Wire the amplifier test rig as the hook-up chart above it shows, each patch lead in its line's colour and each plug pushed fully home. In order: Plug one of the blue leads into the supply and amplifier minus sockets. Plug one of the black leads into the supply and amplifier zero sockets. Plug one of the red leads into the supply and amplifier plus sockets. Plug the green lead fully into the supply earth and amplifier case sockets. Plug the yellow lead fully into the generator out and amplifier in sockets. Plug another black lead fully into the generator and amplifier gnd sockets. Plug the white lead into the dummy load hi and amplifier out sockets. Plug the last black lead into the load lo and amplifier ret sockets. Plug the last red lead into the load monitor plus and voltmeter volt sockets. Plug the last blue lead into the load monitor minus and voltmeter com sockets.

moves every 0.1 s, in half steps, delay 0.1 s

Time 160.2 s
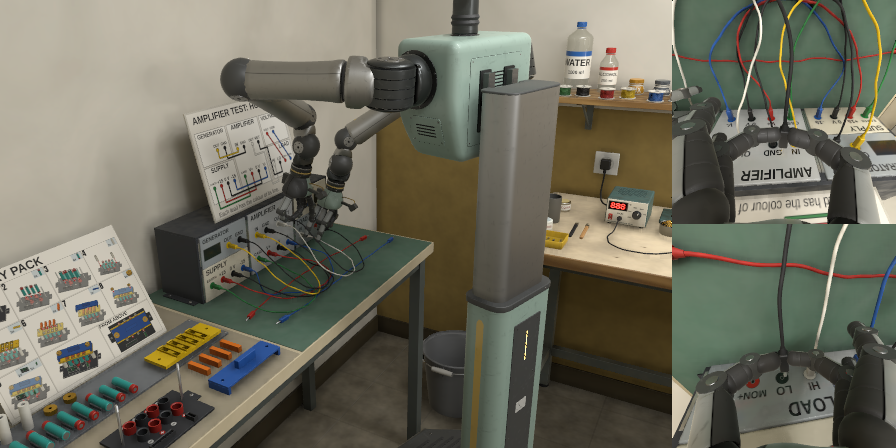C521 R480692730473596499455486412005t500487628i523577645m500510631r477576645e562580737 L457662674475597508443492418005t500512628i523423645m500490631r477423645e442553617

Rt500508495i500497502m500486491r500497501 Lt500491495i500504502m500516490r500505502
R503498500502500501500i500499500r500500501 Lt500492495i500501501m500515491r500502501
Ri500502499r500502499 Li500499500r500499500
hold
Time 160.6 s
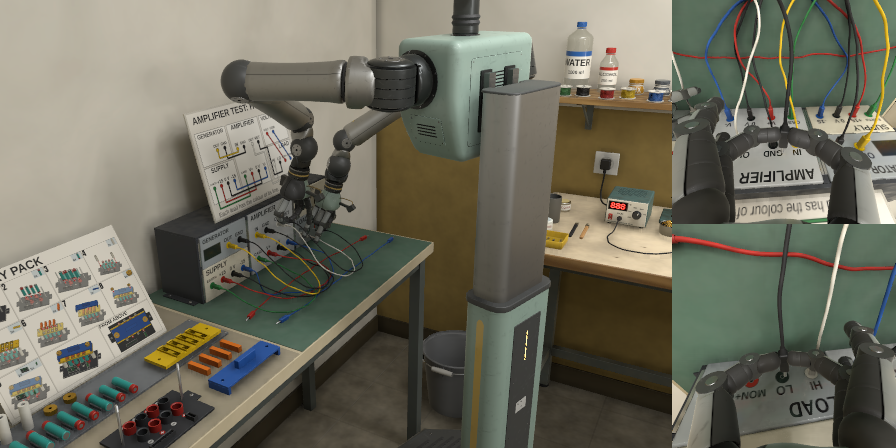C521 R479692730472596499455486412005t500487628i523575646m500510631r477575646e561580736 L457662674475597508443492418005t500513628i523424646m500490631r477425646e442553617

Li500498499r500498499
hold
R504496498
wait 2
Ri500502500r500501500
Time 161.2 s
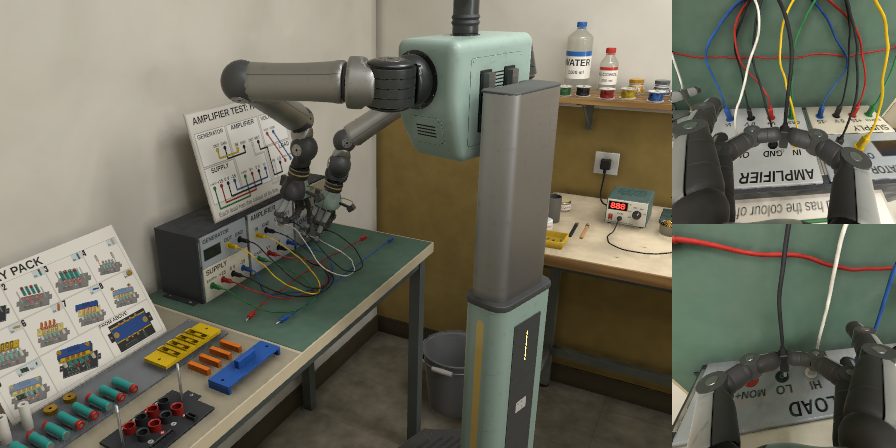C521 R479692730472596499455486412005t500487628i523577645m500510631r477577645e562580737 L457663674475597508443492418005t500513628i523423645m500490631r477424646e442553617

hold
R502500501502500504500
R501502508505498512500
R502504513507496514500
R502502510505498510500 L504498498
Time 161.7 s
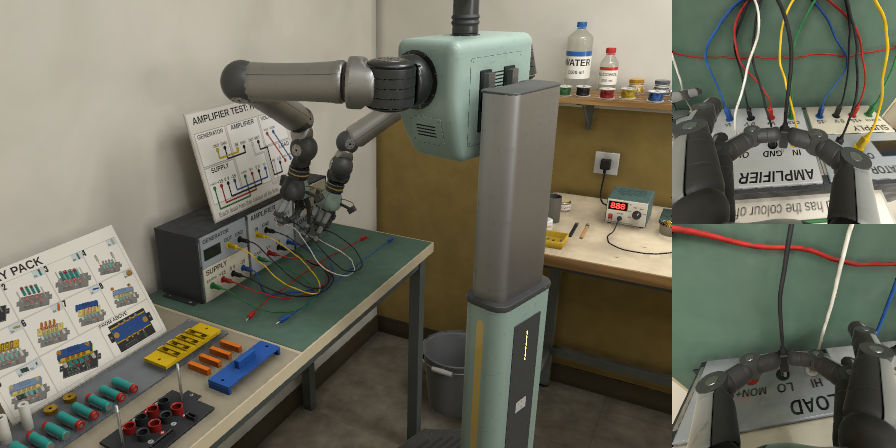C521 R479693732466594502457486411005t500487628i523578645m500510631r477577645e565581739 L457663674475597508443492418005t500513628i523423645m500490631r477424646e442553617

R500500503
R500500500
hold
hold
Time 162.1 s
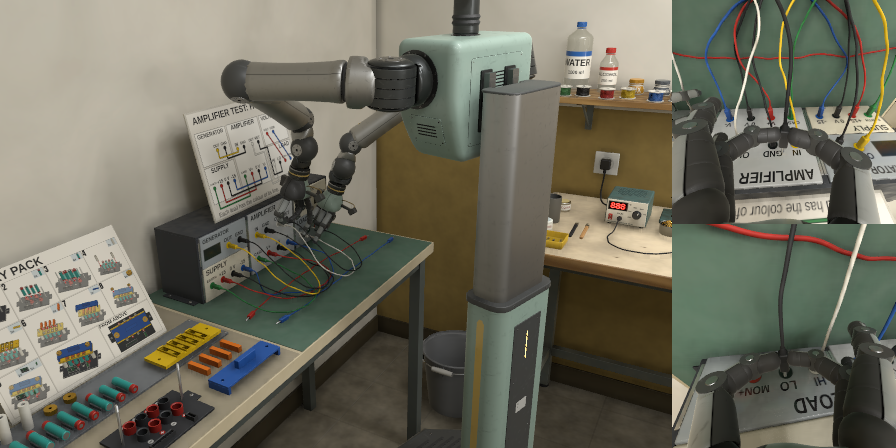C521 R478693733465593502457486411005t500487628i523578645m500510631r477577645e565581739 L457663674475597508443492418005t500513628i523423645m500490631r477424646e442553617

hold
hold
R499502502495498493500
R495506503493498486500
R490506502495500490500
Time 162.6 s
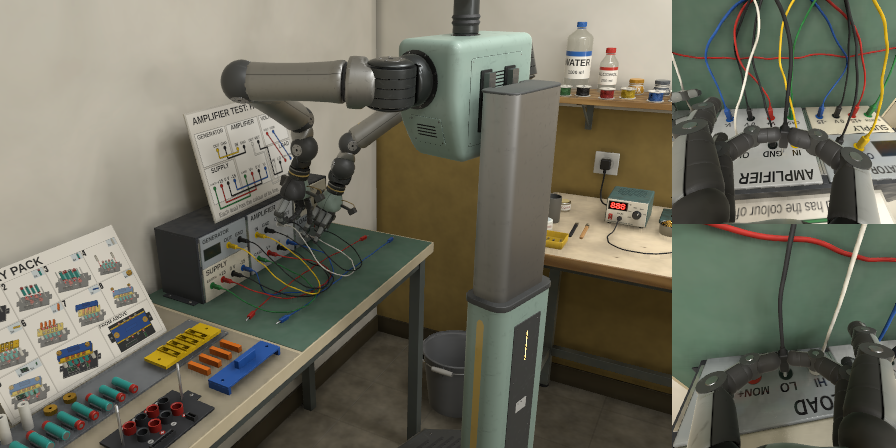C521 R478694733469595500457486411005t500487628i523578645m500510631r477577645e561582736 L458662674475597508443492418005t500513628i523423645m500490631r477424646e442553617

R492504501498500496500
R495502503
R493502505
R492498506
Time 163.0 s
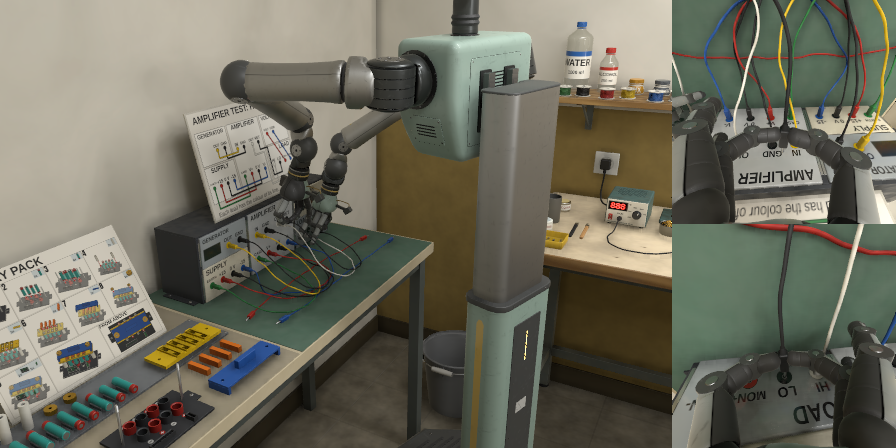C521 R476695734471596499457486411005t500487628i523578645m500510631r477577645e558583733 L457663674475597508443492418005t500513628i523423645m500490631r477424646e442553617

R493496505
R492496506t500509495m500484490
R491496508t500511493m500481487
Rt500513492m500479485
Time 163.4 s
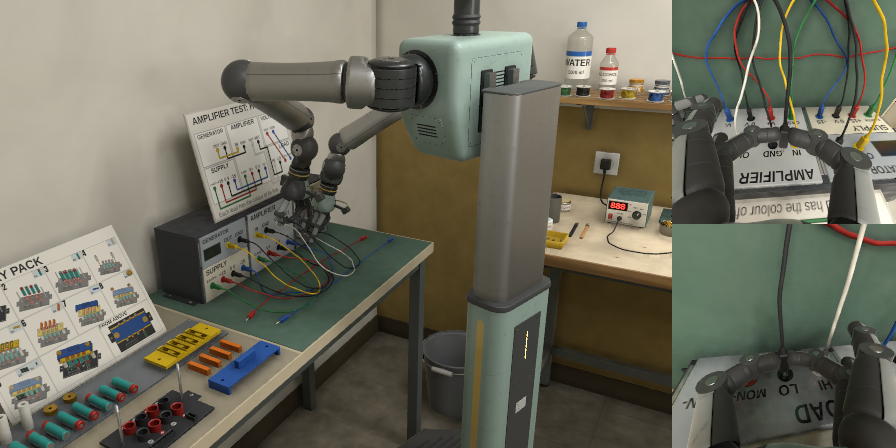C521 R474695734472596499457486411005t500487628i523578645m500510631r477577645e557583731 L458662674475597508443492418005t500513628i523423645m500490631r477424646e442553617

Rt500514490m500476482
Rt500516489m500474480
Rt500518488m500472477
Rt500516489m500474480
Rt500507495m500486492
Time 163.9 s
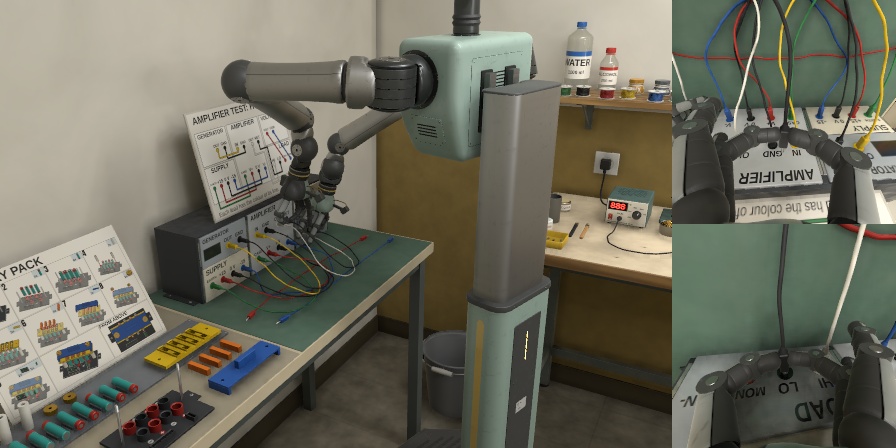C521 R474695735472596499457486411005t500488628i523578645m500511631r477577645e557584731 L457663674475597508443492418005t500513628i523423645m500490631r477423646e442553617

R496496505t500499500m500499500
Rm500500501
R499498504t500499500m500501500
R504498501t500499500m500500499
R507498501t500497500m500501499
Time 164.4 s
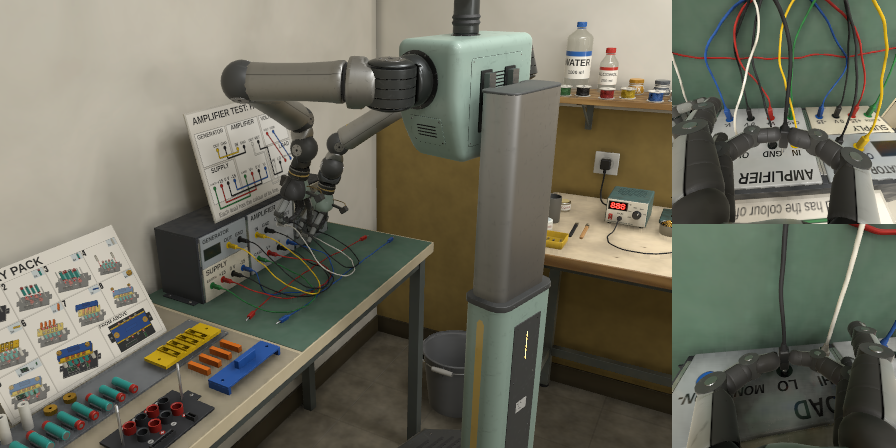C521 R473695735471596499457486411009t500486628i523578645m500513632r477577645e556583730 L457663674475597508443492418005t500513628i523423645m500490631r477423646e442553617

Rt500497500m500501499
R507498498t500498500
R512496492500508500500t500500499
R517494486498516499500t500501500m500499499
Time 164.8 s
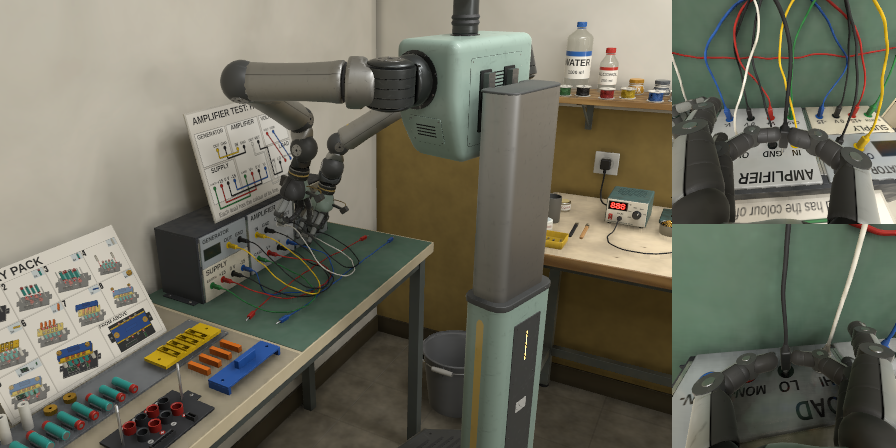C521 R474695735471596500455486412013t500484628i523578645m500514631r477577645e557583732 L457663674475597508443492418005t500513628i523423645m500490631r477424646e442553617

R520494483498514499500
R523494483t500500501i500511494r500513493
R516496488500502500500t500503501i500525484m500496500r500525484
R510498495t500504501m500495500e496496499
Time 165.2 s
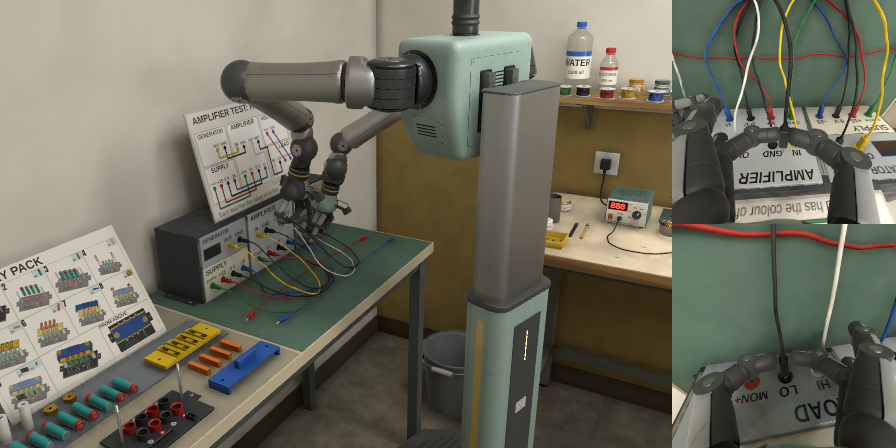C521 R478694732472596501449486415011t500485628i523588640m500513631r477588640e560583734 L457663674475597508443492418005t500513628i523423645m500490631r477424646e442553617

Rm500495500r500515489
R500496500t500504500m500495500
R499498502t500504500m500495500
R499498502t500504500m500495500
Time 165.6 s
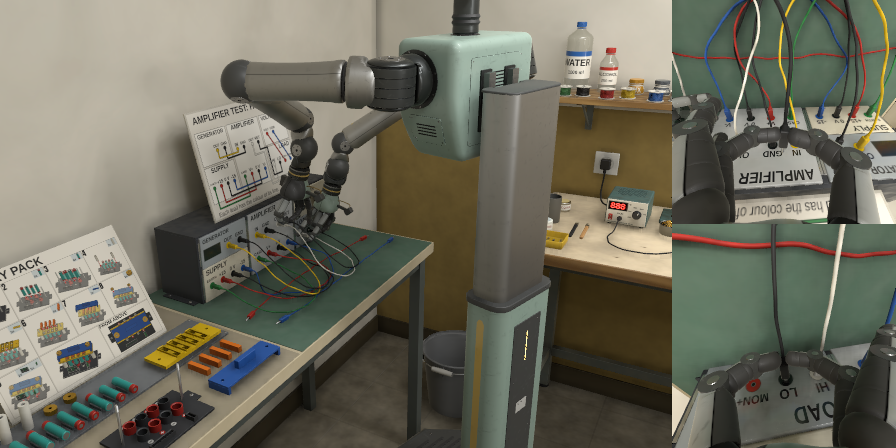C521 R478694732472596501449486415002t500489629i523601631m500508631r477602629e560582734 L457663674475597508443492418005t500513628i523423645m500490631r477424646e442553617

R496496502t500504500
R492494506t500504500m500496500
R488494508t500505500m500494499
R484494510t500503499m500497499
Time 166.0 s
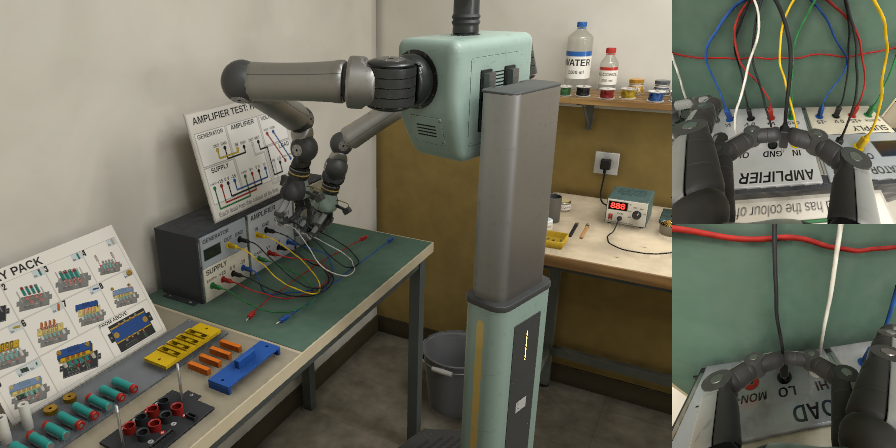C521 R476694732473596501449486415000t500492630i523601631m500506632r477602629e558582733 L458662674475597508443492418005t500513628i523423645m500490631r477424646e442553617

R481492513t500503497i500501499m500494496r500499501
R480492511t500506496i500498501m500489493r500495504
R482492511t500508494i500495504m500486490r500494505
Ri500493505m500486491r500494505
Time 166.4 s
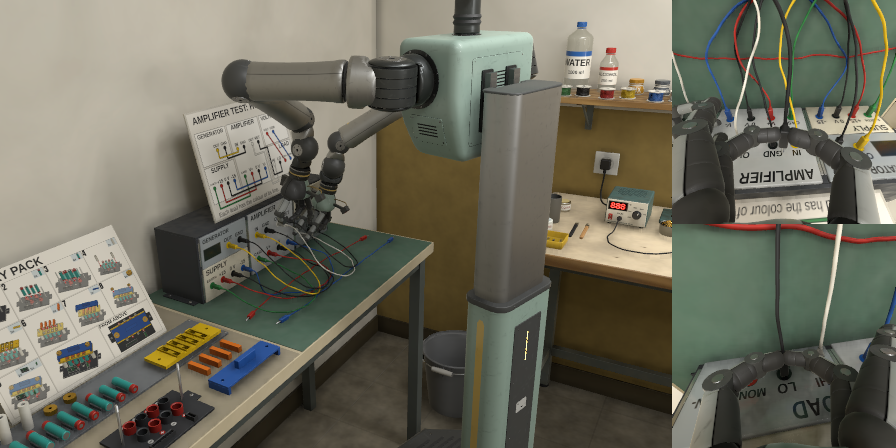C521 R475694733473596500449486415000t500491630i523598633m500506632r477600631e557583731 L458662674475597508443492418005t500513628i523423645m500490631r477423646e442553617

Ri500495504r500494505
Ri500497502r500494505
Ri500499501r500494504
R495486503502510501500t500506496i500501499m500489493r500497502 L502500507
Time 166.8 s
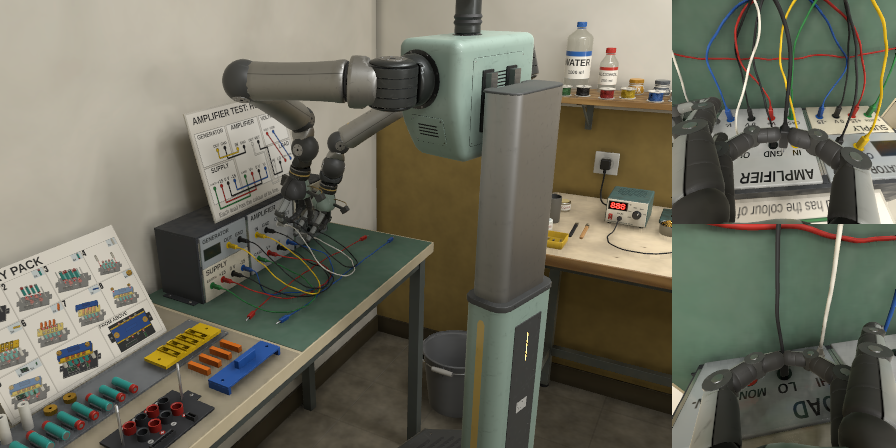C521 R475694733473596500449486415000t500492629i523590639m500506632r477592637e557583731 L458662674475597508443492418005t500513628i523423645m500490631r477424646e442553617

R511476494502524501500t500500498i500507495m500499496r500505496 L507500517
R530470484502542501500t500493499m500507498r500511492 L513498527
R547464477500556500500t500492499i500508494m500511499r500511491 L520496535
R561468476500564497500i500506495r500507494e527500521 L526496544500500500500
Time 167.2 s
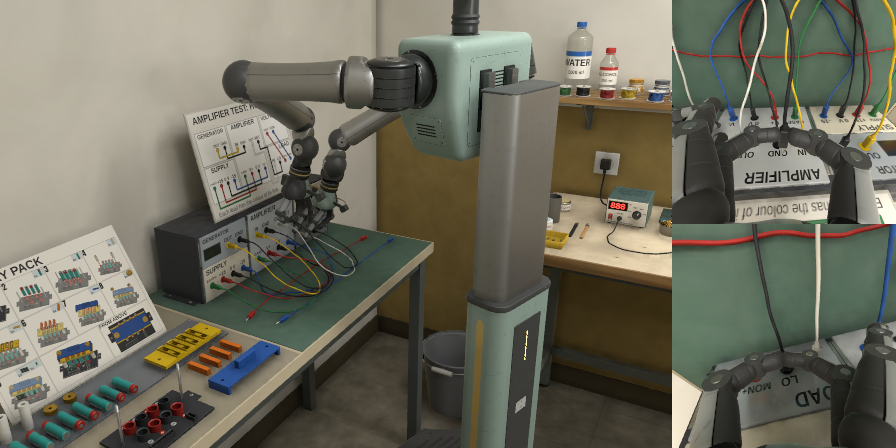C521 R478690731474596507431486429001t500489628i523596635m500508630r477598633e563582737 L459663679475597508443492418005t500513628i523423645m500490631r477424646e444554622

R564472479501568498500e516504512 L529498552
R563478489501568498500i500504496 L530498557
R564484500500568497500 L527500558
R563492510500568497500i500503497 L524504558
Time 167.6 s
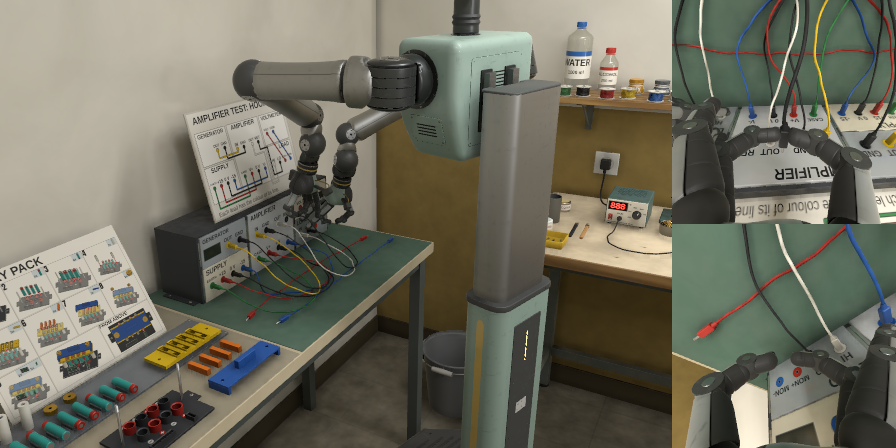C521 R492684728482596519405487472013t500484628i523600632m500515630r477602629e568583740 L464663690475597507443492418005t500513628i523423645m500490631r477423646e449555634

R561500518501568496500 L520508557500500500500e529506552
R557510523501568496500 L509518545
R551522526501568498500 L497526531
R543536524501566498500e496524483 L490530521
